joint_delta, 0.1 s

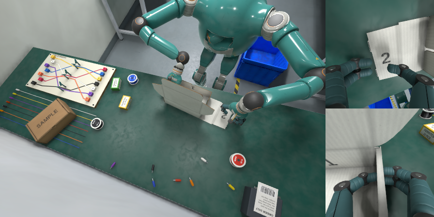R joints 111 59 -88 123 -147 81 9, 591 -109 26, 77 -2 -64, 0 -100 3, 4, tips 0 -10 129, 12 11 131, -12 11 131. L joints 95 74 -56 97 -84 91 -57, 537 247 30, -3 -13 -99, -22 -97 14, 29, tips 0 24 129, 12 -23 130, -12 -23 131. Torso joints 346. Base. Camera 913 165 824, -28 -30 -91, -52 85 -12

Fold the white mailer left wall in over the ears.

R485489485500447513522496t500514488i500486492m500485492 L485496475497485470489501i500499500m500500500 T501 B500500500
